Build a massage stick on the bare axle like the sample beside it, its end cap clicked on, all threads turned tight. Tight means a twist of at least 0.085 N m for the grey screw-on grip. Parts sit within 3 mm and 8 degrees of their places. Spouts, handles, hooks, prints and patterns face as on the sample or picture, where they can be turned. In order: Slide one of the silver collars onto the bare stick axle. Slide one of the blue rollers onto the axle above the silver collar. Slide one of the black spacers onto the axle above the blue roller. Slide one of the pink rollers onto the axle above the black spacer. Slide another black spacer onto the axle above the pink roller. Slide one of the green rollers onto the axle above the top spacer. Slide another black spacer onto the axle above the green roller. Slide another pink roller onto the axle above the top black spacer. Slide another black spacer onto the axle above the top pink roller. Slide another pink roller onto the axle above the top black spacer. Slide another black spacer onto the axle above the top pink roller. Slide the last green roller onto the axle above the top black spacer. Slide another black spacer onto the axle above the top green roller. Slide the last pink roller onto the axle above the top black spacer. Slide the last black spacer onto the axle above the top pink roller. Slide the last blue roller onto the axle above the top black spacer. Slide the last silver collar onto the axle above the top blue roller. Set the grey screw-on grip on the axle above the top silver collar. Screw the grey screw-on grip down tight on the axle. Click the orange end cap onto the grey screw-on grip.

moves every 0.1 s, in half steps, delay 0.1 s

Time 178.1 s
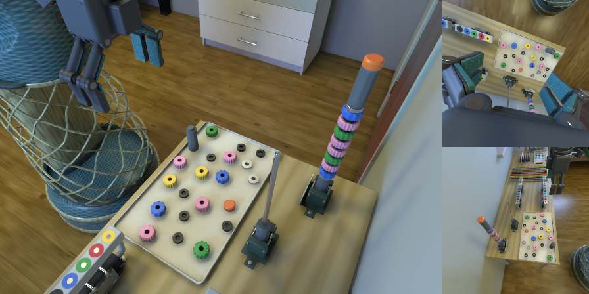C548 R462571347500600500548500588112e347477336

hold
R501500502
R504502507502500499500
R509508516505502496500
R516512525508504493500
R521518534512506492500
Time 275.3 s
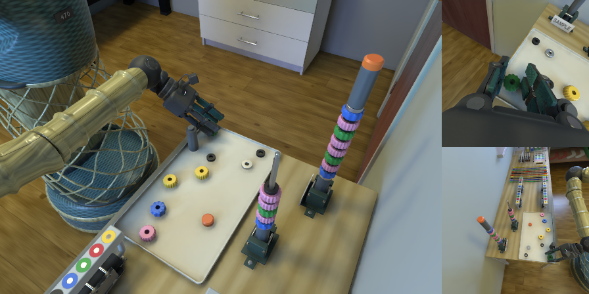C548 R490652411575564483477500403035e390600316

R501406496500498500500
R500392492e495440483
R499390484500498500500
R499392477
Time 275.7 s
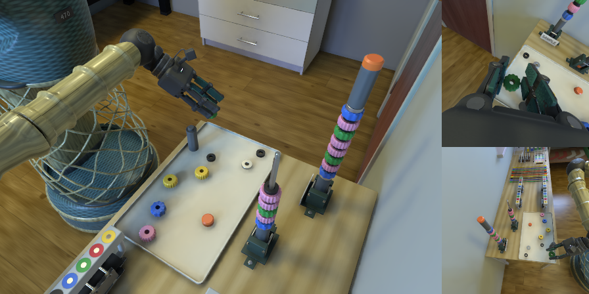C548 R490629408575564484479500402035e389587312

R500394466500496500500
R497400457
R496404445500496500500e444442475
R497414434
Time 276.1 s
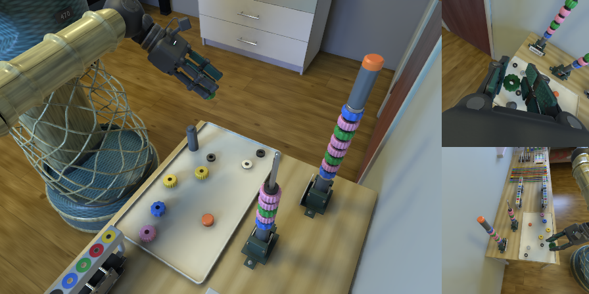C548 R489607399575564486481500402035e380572307

R497426421500498500500
R498436411500496500500
R496448403e409484475
R497454399499498498500
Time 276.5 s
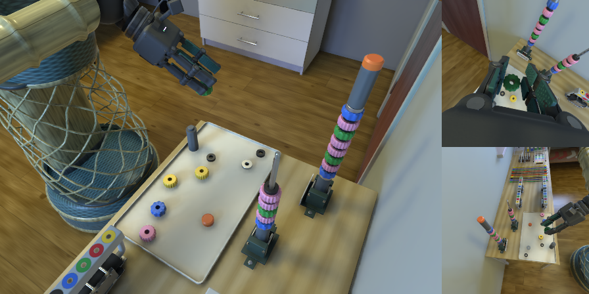C548 R489593380575565488484500401035e362565301

R496460397499498498500
R495460399498496501500
R495458399e431492492
R497456399500498500500
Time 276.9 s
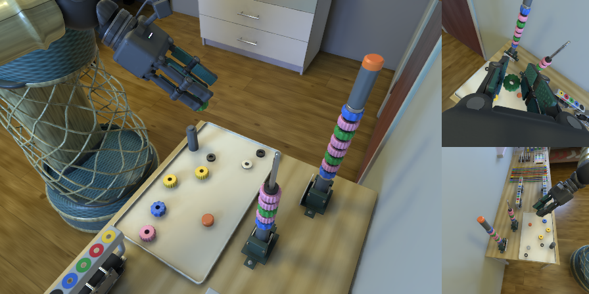C548 R488584357576564489486500401035e344562298

R499458398500498500500
R511460403499496498500
R532468413
R562478429500498500500e534496502
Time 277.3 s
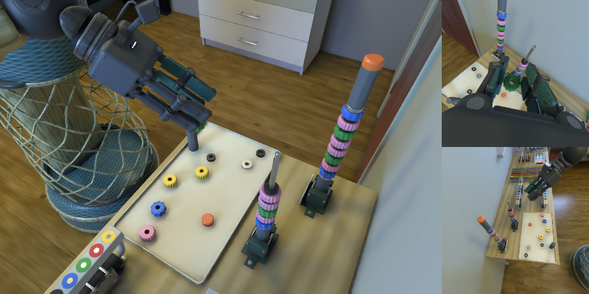C548 R491575336576564492489500401035e337560298

R586486445498498501500e564502504
R599494462e581502507
R601498476499498498500e591498512
R588502488
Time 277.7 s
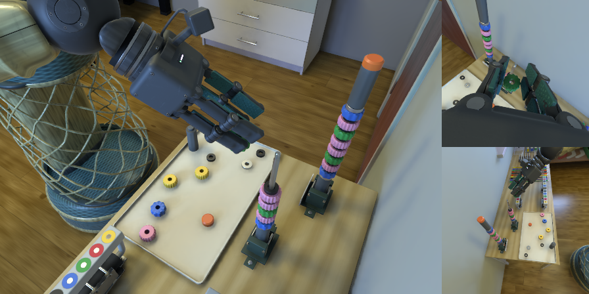C548 R511574326576565493491501400035e353560300

R563502496
R535502500
R513502502
R503500503
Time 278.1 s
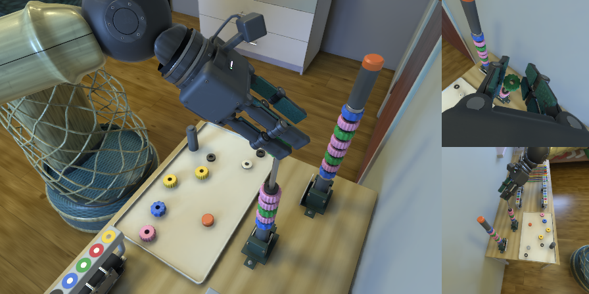C548 R520574324577564493491500400035e361560301

hold
hold
hold
hold
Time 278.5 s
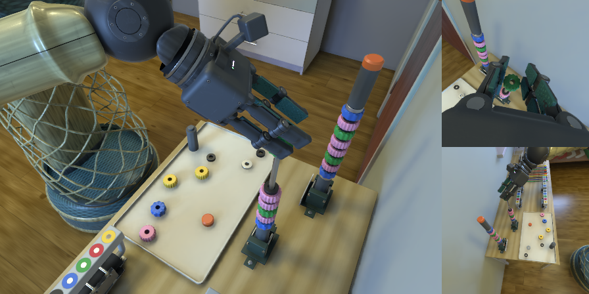C548 R520574325577564493491500400035e361560301

hold
R501498504
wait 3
R498508501
R498518501
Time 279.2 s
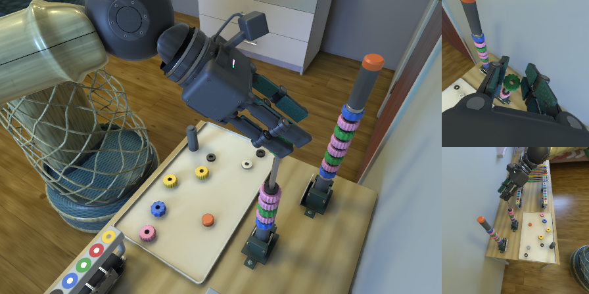C548 R520574325577564493491500400035e361560301

R498524501
R498530501
R501546502
R501560502e495528497
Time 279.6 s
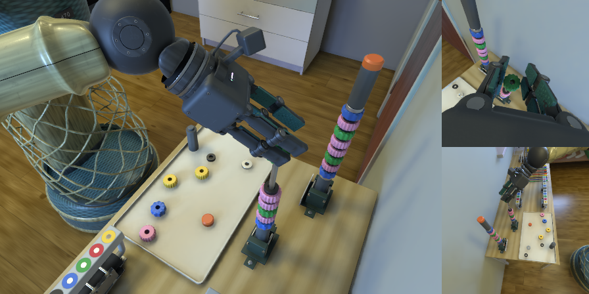C548 R520581325577564493491500400035e360562301

R500570500e495536497
R500570500
R501556502
R501534502498500501512
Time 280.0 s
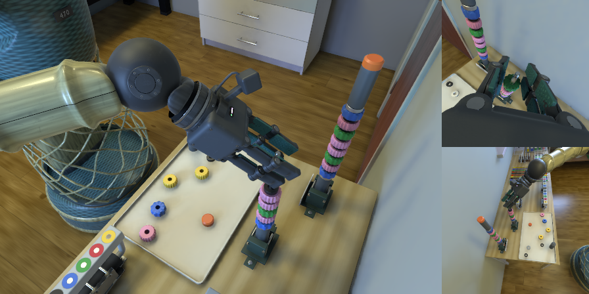C548 R520596325577564493491500400035e359569301

R499514502
hold
hold
R500500500
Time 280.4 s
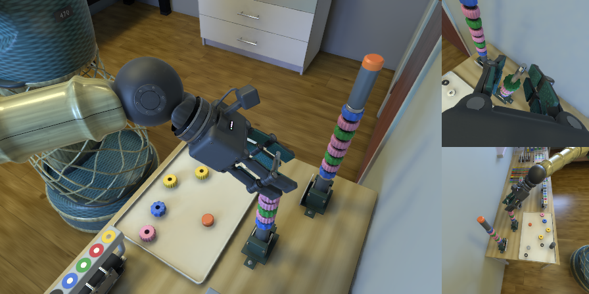C548 R520599325576564493491500400048e359569301

hold
hold
R474498504
R448500509501500502492
R431510527502500508500
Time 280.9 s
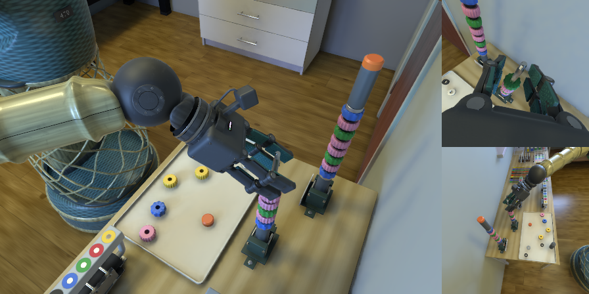C548 R516599325576564493491500400047e354569300

R428528547502500514500e458506494
R446548562501500518500
R466560575502498522500
R480566581503498524500
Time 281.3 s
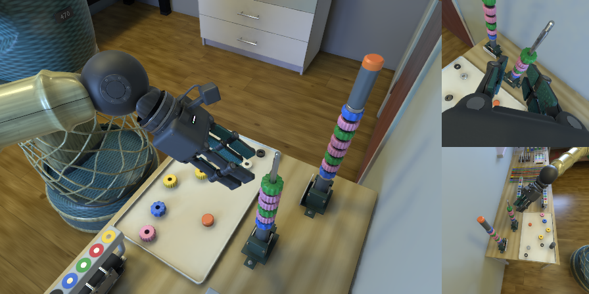C548 R503606336569572493491500400040e351570299

R485572584502500527500
R487572583502500527500
R489570583502500527500e567514515
R489570581504500526500
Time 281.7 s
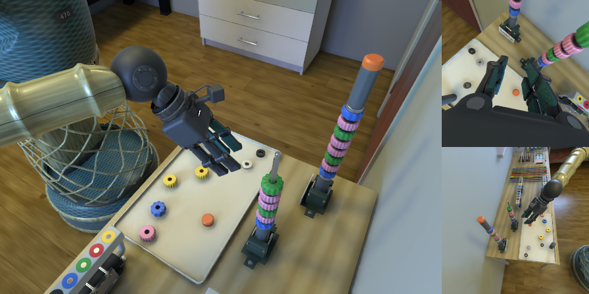C548 R499622354554584495491500400040e363572301

R487572583504500526500
R487570581501500525500
R487570581501500525500e568520524
R486568579503500522500e564530527
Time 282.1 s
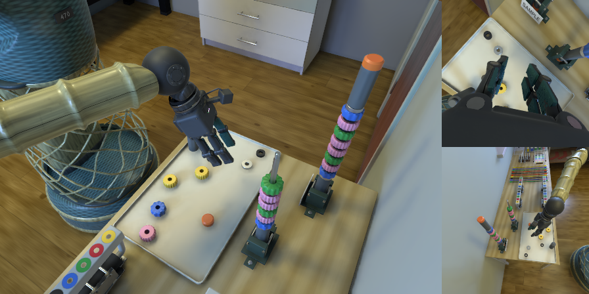C548 R496638371538593496491500400040e378575306

R486564573504500520500
R489548555502500514500
R492532536501500510500
R497514518
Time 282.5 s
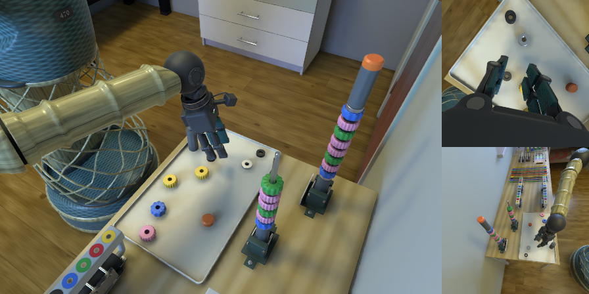C548 R494650385525597498491500400040e388580311

hold
hold
hold
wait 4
R500520500
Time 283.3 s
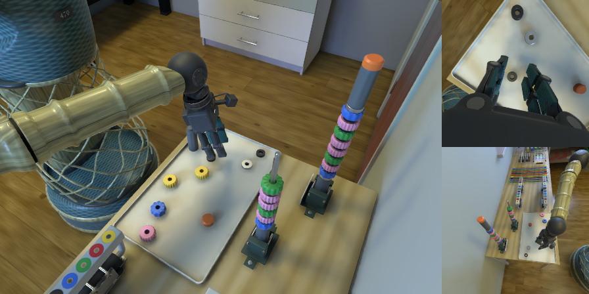C548 R493651387524597498491500400040e388580311

R498538499
R498542501
R498532501
R500516500
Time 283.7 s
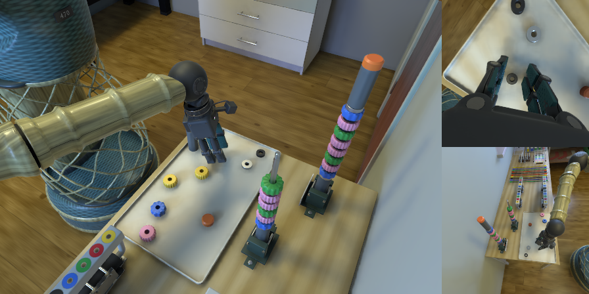C548 R493658386524597498491500400040e388583311

R500504500
hold
R500500500500500500478
hold
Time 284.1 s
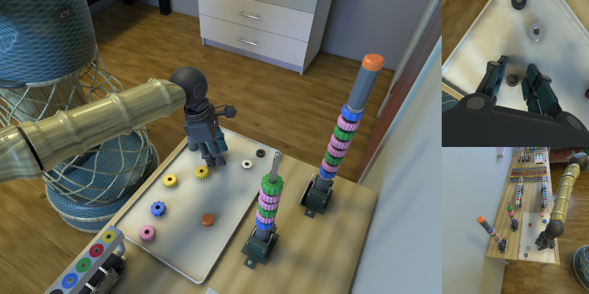C548 R493660386524597498491500400038e388584311

hold
hold
R501494502
R500472500500500500491e497494497
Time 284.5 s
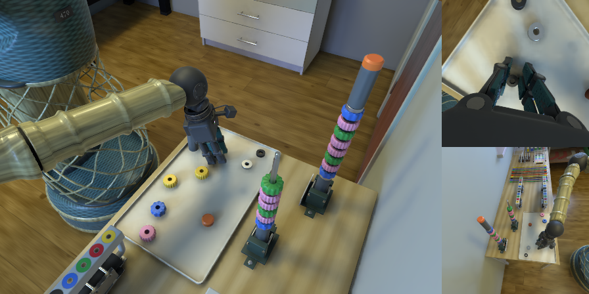C548 R493659386524597498491500400024e388583311

R499446498
R500420492
R500402485
R500396473e479452487
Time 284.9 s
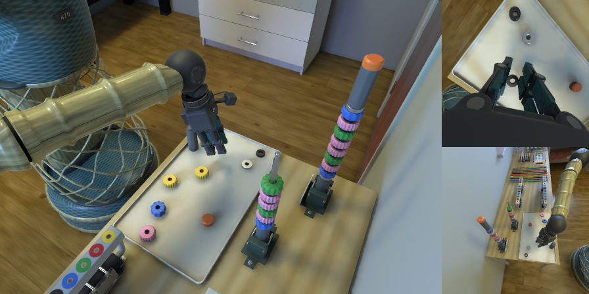C548 R493643384524597498491500400024e387576310

R501400460
R501406448
R502412439e469460488
R502418430e467470487
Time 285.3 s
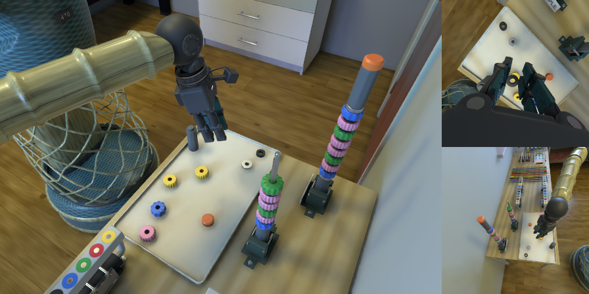C548 R493622373524597498491500400024e380566307

R502424424e467472489
R502430418e463470488
R502438416e468478491
R504432415e470476492
